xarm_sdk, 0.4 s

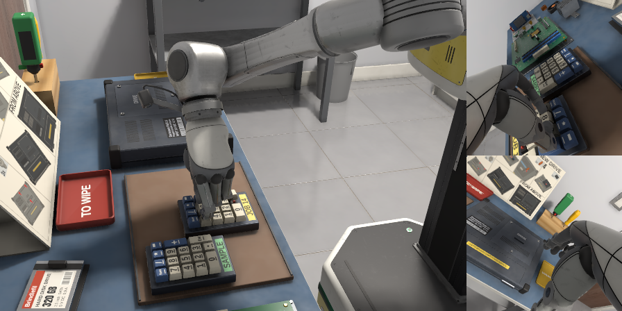R 562 -179 257, 0 0 -100, 100 0 0, 104, tips 9 -10 133, 25 112 135, 7 113 135, -11 113 131. L 709 298 40, 0 0 -100, 7 -100 0, 5, tips 17 -35 122, 19 -65 123, 7 -48 67, -11 -46 61. Camera 826 956 569, -21 -82 -54, -97 23 2
right.set_servo_cartesian([562.2, -178.9, 257.1, -179.9, 0.0, 90.0])
right.set_gripper_position(850)
right.move_thumb(8.8, -10.0, 133.1)
right.move_index(24.9, 112.2, 134.9)
right.move_middle(6.5, 112.7, 135.3)
right.move_ring(-11.4, 113.1, 131.3)
left.set_servo_cartesian([708.9, 298.1, 39.7, 180.0, 0.2, 3.8])
left.set_gripper_position(43)
left.move_thumb(17.1, -35.2, 122.3)
left.move_index(18.7, -64.9, 123.2)
left.move_middle(7.2, -48.3, 67.3)
left.move_ring(-10.6, -46.0, 60.7)

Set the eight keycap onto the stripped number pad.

right.set_servo_cartesian([562.4, -178.6, 257.0, -179.8, 0.1, 90.0])
left.set_servo_cartesian([707.9, 293.8, 46.6, 176.8, 0.0, 3.8])
left.set_gripper_position(69)
left.move_thumb(17.1, -33.3, 122.4)
left.move_index(17.7, -68.5, 123.6)
left.move_middle(7.2, -47.8, 69.3)
left.move_ring(-10.6, -45.5, 62.2)
